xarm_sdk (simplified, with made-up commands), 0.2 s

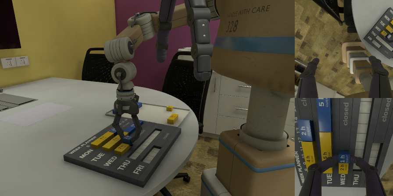R 392 -185 54, 0 0 -100, -79 62 0, 24, tips 0 -20 145, 0 21 146. L 359 198 369, 0 0 -100, 0 -100 0, 126, tips 0 75 146, 0 -74 147. Base. Camera 454 455 399, -20 -93 -30, -98 21 -1
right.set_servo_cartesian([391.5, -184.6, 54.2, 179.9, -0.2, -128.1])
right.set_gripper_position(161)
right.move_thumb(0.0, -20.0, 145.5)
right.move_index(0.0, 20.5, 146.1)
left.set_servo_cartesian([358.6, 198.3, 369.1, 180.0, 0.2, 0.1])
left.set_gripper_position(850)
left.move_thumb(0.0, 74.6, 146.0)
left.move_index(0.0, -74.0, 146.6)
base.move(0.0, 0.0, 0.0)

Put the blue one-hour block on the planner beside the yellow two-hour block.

right.set_servo_cartesian([392.8, -183.5, 48.9, 179.9, -0.1, -128.1])
right.set_gripper_position(64)
right.move_thumb(0.0, -4.1, 139.1)
right.move_index(0.0, -5.3, 135.2)
left.set_servo_cartesian([358.5, 198.2, 369.2, 180.0, 0.1, 0.0])
